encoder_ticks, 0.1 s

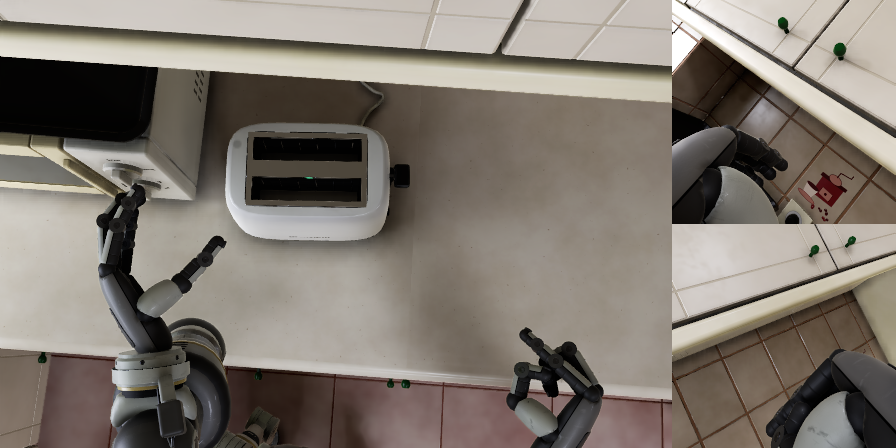R joints 67 21 -24 131 19 -77 97, 595 -43 411, 55 81 -21, 82 -47 33, 0, tips 18 37 67, 14 41 105, 5 37 62, -8 34 56, -18 32 50. L joints 65 14 -5 144 -28 -105 84, 525 287 452, 100 -3 -3, -4 -98 -20, 70, tips 13 1 105, 18 -81 106, 3 -82 105, -10 -81 102, -23 -81 89. Torso joints 230. Camera 512 111 1001, 15 9 -98, 50 -87 0
2810,2286,1775,3534,2259,1171,3148,0,18,37,67,14,41,105,5,37,62,-8,34,56,-18,32,50,2789,2211,1990,3684,1731,859,3005,70,13,1,105,18,-81,106,3,-82,105,-10,-81,102,-23,-81,89,230

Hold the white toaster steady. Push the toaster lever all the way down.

2809,2321,1756,3496,2334,1247,3064,0,18,37,68,14,40,105,5,37,62,-8,33,57,-19,32,51,2742,2231,1951,3684,1741,885,2971,64,13,1,105,18,-79,105,3,-78,105,-10,-79,102,-24,-80,90,230
